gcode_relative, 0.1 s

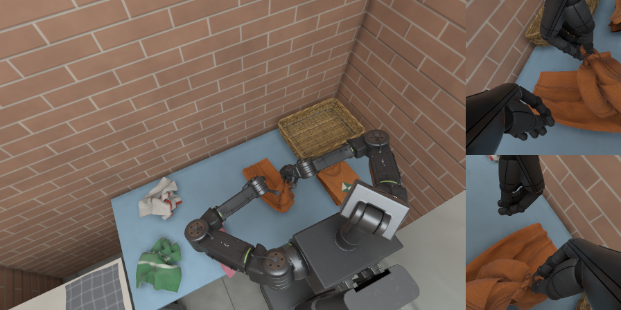R 431 -63 154, -13 -4 -99, 93 35 -14, 0, tips 12 30 105, 18 43 106, 2 41 105, -10 38 102, -23 40 91. L 441 67 154, -12 7 -99, -86 50 13, 0, tips 12 -48 102, 20 -40 102, 3 -38 102, -10 -42 102, -23 -44 92. Base. Camera -13 329 1328, 50 -16 -85, -41 -91 -7

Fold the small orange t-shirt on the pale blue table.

T1 G91 G1 X0.9 Y0.0 Z0.3 A0.0 B0.2 C-0.1 S0.0
T2 G91 G1 X0.9 Y-0.3 Z-0.2
